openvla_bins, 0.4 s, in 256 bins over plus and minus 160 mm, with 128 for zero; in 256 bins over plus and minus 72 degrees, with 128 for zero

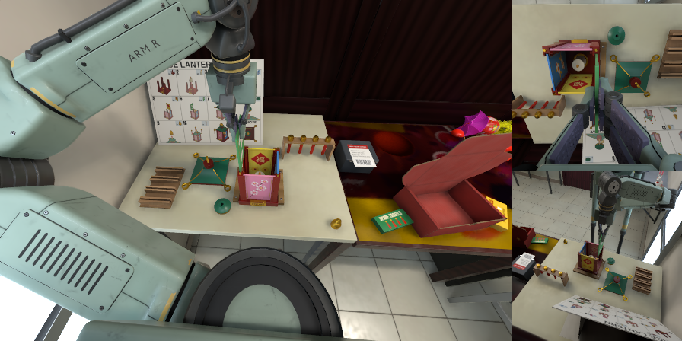R -40 -94 442, 0 57 82, -100 -6 4, 3. Base. Camera 547, 0 -63 -78

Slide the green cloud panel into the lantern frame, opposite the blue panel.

128 137 148 122 127 128 0 128 128 128
